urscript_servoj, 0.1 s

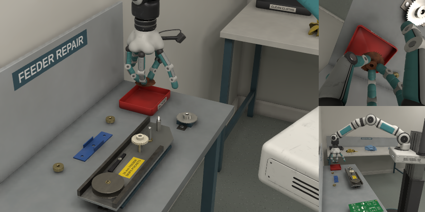R joints 7 59 65 0 57 -94, 735 -77 87, -1 1 -100, 5 100 1, 19, tips 0 -18 146, 89 -29 145, 10 14 146, -11 14 146, -95 -31 143. Torso joints 816. Base. Camera -178 808 725, 60 -62 -50, -71 -70 2
servoj([0.1161, 1.0230, 1.1397, 0.0058, 0.9874, -1.6414])
rq_move(224)
set_thumb([0.000, -0.018, 0.146])
set_index([0.089, -0.029, 0.145])
set_middle([0.010, 0.014, 0.146])
set_ring([-0.011, 0.014, 0.146])
set_little([-0.095, -0.031, 0.143])
set_torso([0.816])
set_base([0.000, 0.000, 0.0000])

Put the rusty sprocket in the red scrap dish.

servoj([0.1204, 1.0642, 1.1105, 0.0045, 0.9681, -1.8243])
rq_move(248)
set_thumb([0.000, -0.010, 0.143])
set_index([0.090, -0.030, 0.145])
set_middle([0.005, 0.008, 0.143])
set_ring([-0.006, 0.008, 0.142])
set_little([-0.100, -0.032, 0.140])
set_base([0.000, 0.000, -0.0001])
